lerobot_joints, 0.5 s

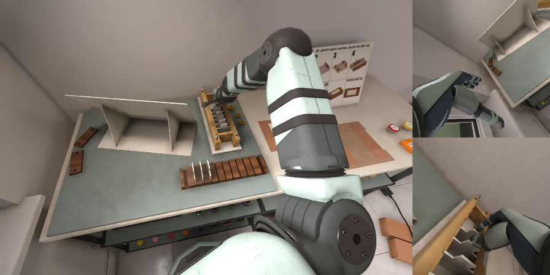R joints 122 24 1 87 12 13 -5, 617 -395 108, 13 -6 -99, 91 -39 14, 5, tips 12 26 104, 13 53 106, 6 35 59, -9 34 54. L joints 162 -11 -64 124 -63 -23 -30, 390 342 351, -1 0 -100, -97 25 1, 81, tips 13 10 103, 18 -89 104, 3 -89 105, -11 -90 102. Torso joints 748. Base. Head -31 53. Camera 118 -39 672, 51 -31 -80, -51 -86 0
{"right_j1.pos": 122.1, "right_j2.pos": 23.6, "right_j3.pos": 0.8, "right_j4.pos": 87.4, "right_j5.pos": 12.1, "right_j6.pos": 13.5, "right_j7.pos": -4.6, "right_grip.pos": 7, "right_thumb_x.pos": 12.3, "right_thumb_y.pos": 26.2, "right_thumb_z.pos": 104.1, "right_index_x.pos": 12.8, "right_index_y.pos": 53.0, "right_index_z.pos": 105.6, "right_middle_x.pos": 5.8, "right_middle_y.pos": 35.4, "right_middle_z.pos": 59.5, "right_ring_x.pos": -8.5, "right_ring_y.pos": 33.6, "right_ring_z.pos": 54.1, "left_j1.pos": 162.3, "left_j2.pos": -10.6, "left_j3.pos": -63.8, "left_j4.pos": 124.0, "left_j5.pos": -63.4, "left_j6.pos": -22.7, "left_j7.pos": -29.8, "left_grip.pos": 100, "left_thumb_x.pos": 12.6, "left_thumb_y.pos": 10.3, "left_thumb_z.pos": 103.3, "left_index_x.pos": 17.7, "left_index_y.pos": -89.0, "left_index_z.pos": 104.3, "left_middle_x.pos": 3.4, "left_middle_y.pos": -89.5, "left_middle_z.pos": 105.3, "left_ring_x.pos": -10.6, "left_ring_y.pos": -90.1, "left_ring_z.pos": 102.1, "t1.pos": 747.7, "forward.pos": 0.0, "left.pos": 0.0, "turn_left.pos": 0.0, "pan.pos": -31.0, "tilt.pos": 53.2}

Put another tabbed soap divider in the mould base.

{"right_j1.pos": 124.6, "right_j2.pos": 23.4, "right_j3.pos": 0.7, "right_j4.pos": 89.8, "right_j5.pos": 13.7, "right_j6.pos": 13.5, "right_j7.pos": -3.5, "right_grip.pos": 9, "right_thumb_x.pos": 13.4, "right_thumb_y.pos": 24.3, "right_thumb_z.pos": 105.1, "right_index_x.pos": 13.0, "right_index_y.pos": 52.1, "right_index_z.pos": 105.5, "right_middle_x.pos": 4.8, "right_middle_y.pos": 37.0, "right_middle_z.pos": 61.9, "right_ring_x.pos": -8.5, "right_ring_y.pos": 33.9, "right_ring_z.pos": 54.9, "left_j1.pos": 162.3, "left_j2.pos": -10.6, "left_j3.pos": -63.9, "left_j4.pos": 124.1, "left_j5.pos": -63.4, "left_j6.pos": -22.7, "left_j7.pos": -29.9, "left_grip.pos": 100, "left_thumb_x.pos": 12.6, "left_thumb_y.pos": 10.3, "left_thumb_z.pos": 103.3, "left_index_x.pos": 17.8, "left_index_y.pos": -89.0, "left_index_z.pos": 104.3, "left_middle_x.pos": 3.4, "left_middle_y.pos": -89.5, "left_middle_z.pos": 105.3, "left_ring_x.pos": -10.6, "left_ring_y.pos": -90.1, "left_ring_z.pos": 102.1, "t1.pos": 747.8, "forward.pos": 0.1, "left.pos": 0.0, "turn_left.pos": 0.0, "pan.pos": -31.0, "tilt.pos": 53.2}
